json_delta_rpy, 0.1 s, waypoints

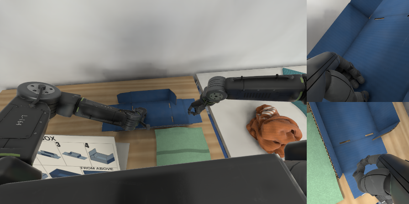R 349 -258 119, -47 -24 -85, 76 39 -53, 0, tips 28 66 79, 25 92 102, 5 33 54, -8 32 49, -18 31 46. L 416 22 15, 0 0 -100, -92 38 0, 13, tips 13 -26 104, 18 -52 105, 3 -52 105, -10 -53 102, -24 -54 92. Base. Head -6 57. Camera 121 -8 649, 54 -5 -84, -10 -99 0

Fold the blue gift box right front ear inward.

{"right": {"position": {"x": -31.0, "y": -9.1, "z": -1.1}, "rotation": {"roll": -0.3, "pitch": 0.9, "yaw": 7.9}, "thumb": {"thumb_x": 0.2, "thumb_y": -1.0, "thumb_z": 0.6}, "index": {"index_x": 0.1, "index_y": 0.0, "index_z": 0.0}, "middle": {"middle_x": 0.0, "middle_y": 0.0, "middle_z": -0.1}, "ring": {"ring_x": 0.0, "ring_y": 0.1, "ring_z": -0.1}, "little": {"little_x": 0.6, "little_y": 0.3, "little_z": 0.5}}, "left": {"position": {"x": -1.0, "y": 1.4, "z": -5.6}, "rotation": {"roll": 0.3, "pitch": -0.3, "yaw": 0.7}, "grip": 0.22, "thumb": {"thumb_x": 0.0, "thumb_y": 3.2, "thumb_z": 0.5}, "index": {"index_x": 0.3, "index_y": -0.7, "index_z": 1.0}, "middle": {"middle_x": -0.2, "middle_y": -0.3, "middle_z": 0.0}, "little": {"little_x": 0.1, "little_y": 0.6, "little_z": 0.0}}, "base": {"forward": 0.8, "left": -0.1, "turn_left": 0.0}}
